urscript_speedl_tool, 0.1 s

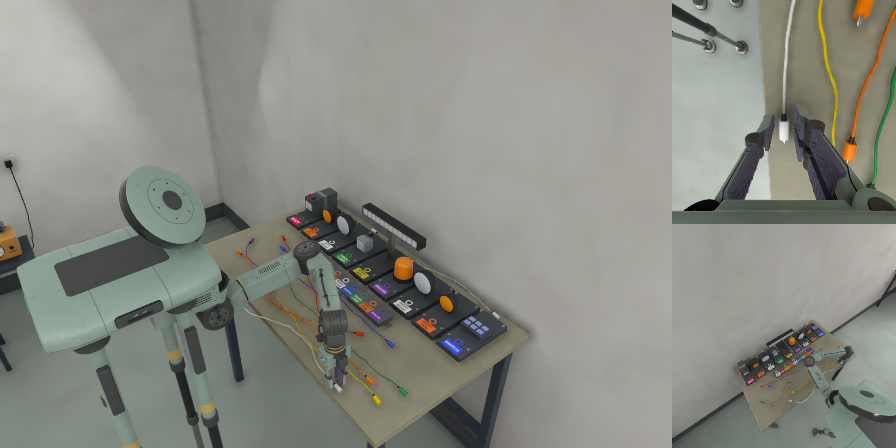R -22 1270 1063, -1 100 0, 81 0 58, 24. Base. Camera 1301, -1 55 84, 100 1 0

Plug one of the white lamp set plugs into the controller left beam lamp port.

speedl(in_tool([0.001, 0.001, 0.024, 0.00, 0.00, 0.00]), a=5)
rq_move(203)
set_base([0.000, 0.000, 0.00])
